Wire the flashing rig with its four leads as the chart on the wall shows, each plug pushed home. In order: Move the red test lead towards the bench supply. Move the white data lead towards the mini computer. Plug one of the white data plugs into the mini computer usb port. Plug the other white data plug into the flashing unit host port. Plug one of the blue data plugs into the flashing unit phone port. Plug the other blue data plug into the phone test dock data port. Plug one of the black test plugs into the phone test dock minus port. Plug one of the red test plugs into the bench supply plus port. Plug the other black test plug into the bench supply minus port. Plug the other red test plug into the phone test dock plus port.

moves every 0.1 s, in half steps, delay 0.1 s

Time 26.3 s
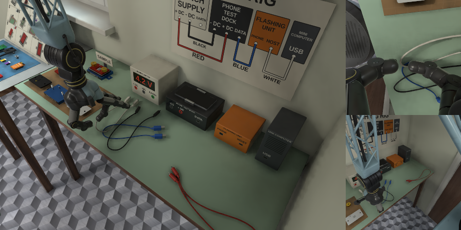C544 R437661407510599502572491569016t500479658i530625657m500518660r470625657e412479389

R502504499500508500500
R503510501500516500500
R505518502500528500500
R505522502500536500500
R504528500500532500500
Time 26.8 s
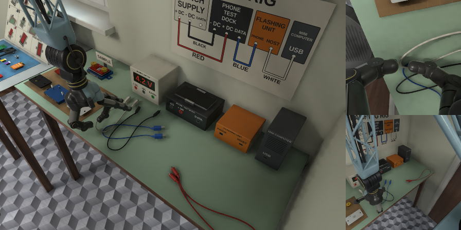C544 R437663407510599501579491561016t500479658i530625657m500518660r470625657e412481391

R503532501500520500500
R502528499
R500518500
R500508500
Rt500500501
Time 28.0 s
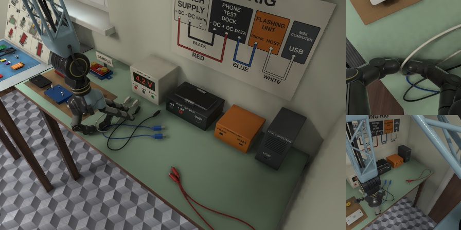C544 R438669407510599499587491548009t500483658i530625657m500515660r470625657e414487396

R500474500m500495500
R500456500t500504500m500495500
R501442502500496500500t500504500m500495500
R498430501500494500500t500504500m500495500
R499424503500492500500t500505500m500494500
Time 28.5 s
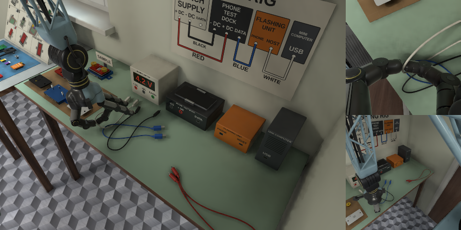C544 R438661407510599500587491549000t500487658i530625657m500509661r470625657e410480391

R499420503500492500500t500501499m500497498
R499422503500492500500t500504497i500498502m500493496r500496504
R499422503498492501500t500506496i500493506m500490494r500493506
R499420503498492501500i500490508r500493506
R500420504500492500500i500491507r500492506
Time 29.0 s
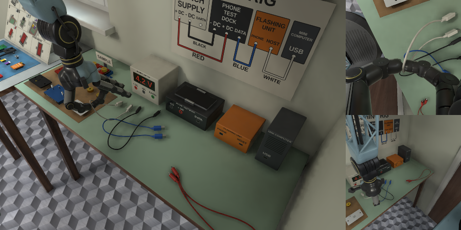C544 R438641408510599501583491555000t500487659i530623659m500508661r470622659e401465376

R499422503500492500500i500492506r500492506
R499422503497492499500i500492505r500492506
R500420504497492499500i500492505r500492505
R498420505500492500500i500492505r500492505
R499422503500492500500i500492505r500492505
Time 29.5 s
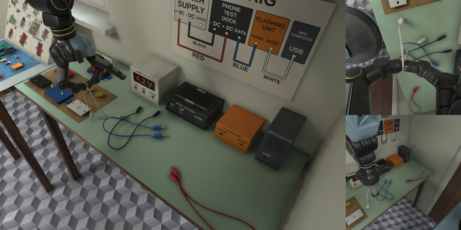C544 R437621409510599501579491561000t500488658i530609669m500508661r470611668e393454358

R499424503498492501500i500492505r500492505
R499428503498492501500i500493503r500493504
R499440503498494501500i500496502
R501458502499496498500i500497501
R501480502i500496501r500498501
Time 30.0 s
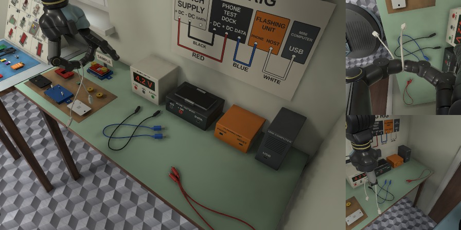C544 R437602409510600502575491566000t500488658i530598675m500508661r470600674e392447341

Rr500498501
R500500500
hold
Rr500499500
hold
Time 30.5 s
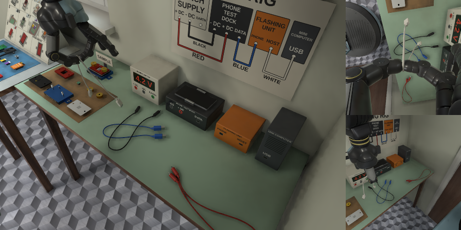C544 R437600410510599502574491566000t500488658i530594676m500508661r470598675e391446339

Rr500499500
Rr500498501
hold
hold
hold
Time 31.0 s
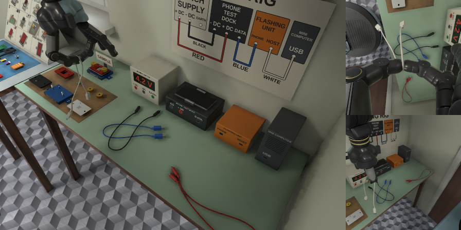C544 R437600410510599502574491566000t500488658i530594676m500508661r470596676e391446339

hold
hold
hold
hold
hold
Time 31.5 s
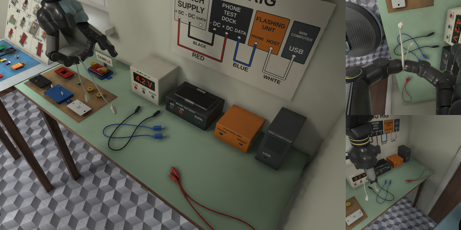C544 R437600410510599502574491566000t500488658i530594676m500508661r470595677e391446339

hold
hold
hold
hold
R511500495
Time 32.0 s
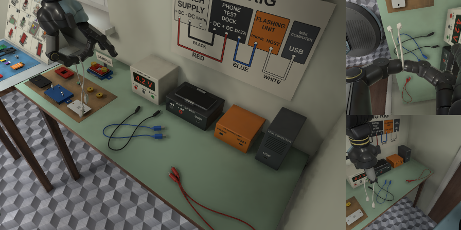C544 R437600410510599502574491566000t500488658i530594676m500508661r470595677e391446339

R525500492501498502500
R546500485e509502507
R563500479500498500500e515504509
R582500473
R599500468500496500500
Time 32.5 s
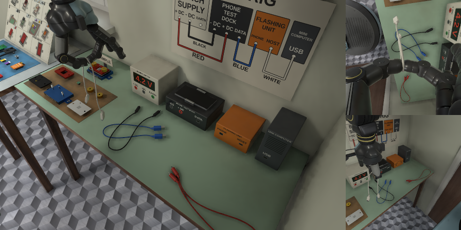C544 R445600407510600502573491567000t500488658i530594676m500508661r470595677e393446340

R609500466500496500500
R610500463
R610500463499498498500
R610500463499496498500
R613500464
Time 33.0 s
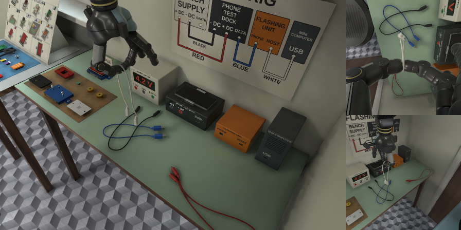C544 R469600399509600502572492569000t500488658i530594676m500508661r470595677e404448343

R611500465499498498500
R610500463499496498500
R610500463e554520518
R612500462501496497500e557522517
R611500465e561524515
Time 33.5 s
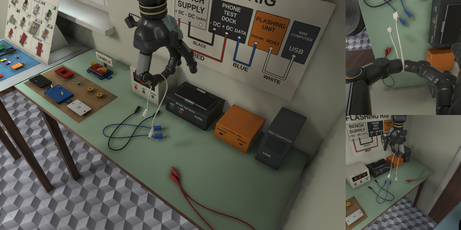C544 R500600389509600502569492572000t500488658i530594676m500508661r470595677e418453348

R611500465502498499500e565526509
R611500465500496500500
R610502463
R611504465501496497500
R609510466501496497500
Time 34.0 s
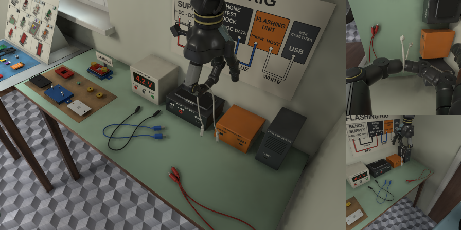C544 R526600380509600503567492574000t500488658i530594676m500508661r470595677e435460351

R609516466501494497500
R610522468499494498500
R608524468501494497500
R588536457502494499500
R562548447502494499500
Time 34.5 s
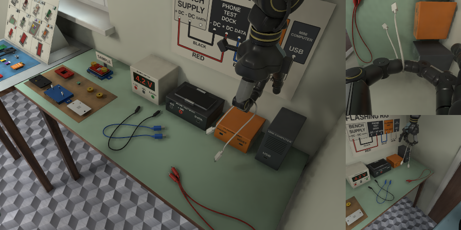C544 R557605371509600503563492577000t500488658i530594676m500508661r470595677e456472350

R518558440e533520486
R481560441e513502486
R458564442
R458566442
R458570444499500498500
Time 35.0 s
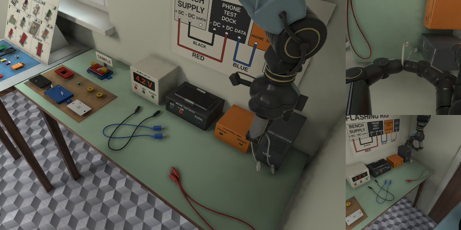C544 R561619356509600504561491579000t500488658i530594676m500508661r470595677e465476346

R460570448
R458572448
R461574449502500499500
R463574449
R463572449
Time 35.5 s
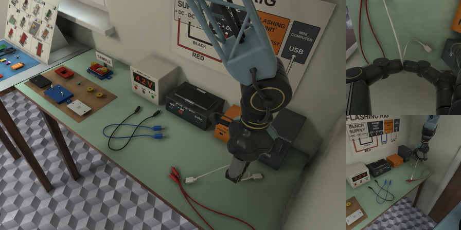C544 R550638343510599504561491579000t500488658i530594676m500508661r470595677e471478339

R461572449
R461574449
R461572449
R464568452
R469558459502500499500
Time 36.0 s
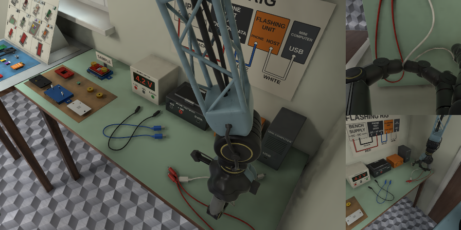C544 R540656330510599504561490579000t500488658i530594676m500508661r470595677e481484328

R476546469
R482534479
R490524487i500501500
R494514492t500502498i500508497m500496496r500508496
Rt500496499i500519490m500504498r500520488
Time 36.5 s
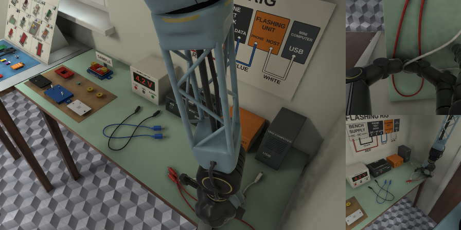C544 R535668323510599505561490579000t500488658i530594676m500508661r470595677e488490318

Rt500492500m500510499r500521487
Rt500491500i500519487m500511500r500516489
Ri500515488r500514490
Rt500497500i500512491m500504500r500510492
Rm500501500
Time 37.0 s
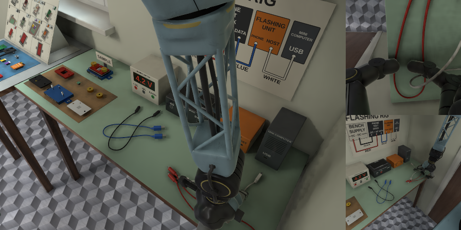C544 R534668322510599505561489579014t500480658i530618662m500518660r470618663e488490317

hold
hold
hold
R500486500t500499500m500501500
R501468502500498500500
R507446510500488500500e467464519
